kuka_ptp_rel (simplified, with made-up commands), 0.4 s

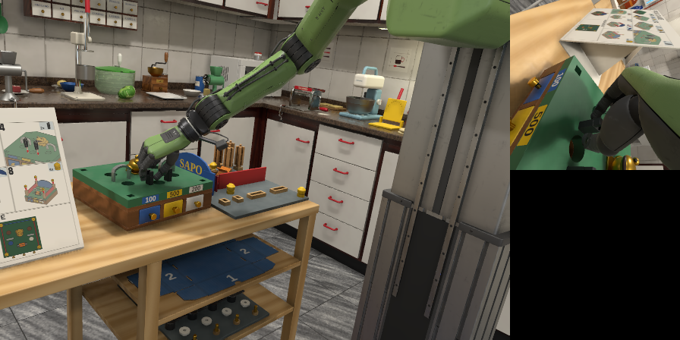R joints -31 50 88 -17 25, 343 -513 902, 15 -43 -89, 98 17 8, 11, tips 15 29 124, 15 66 125, 7 43 73, -10 40 66. Torso joints 899. Base. Camera 686 405 1225, -56 -78 -28, -83 55 12

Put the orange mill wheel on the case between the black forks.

PTP_REL {A1 -5.30, A2 8.53, A3 7.05, A4 -4.72, A5 9.49}
GRIP(25.3)
SET_thumb({thumb_x -0.1, thumb_y -9.8, thumb_z 0.0})
SET_index({index_x 0.4, index_y 9.9, index_z 0.2})
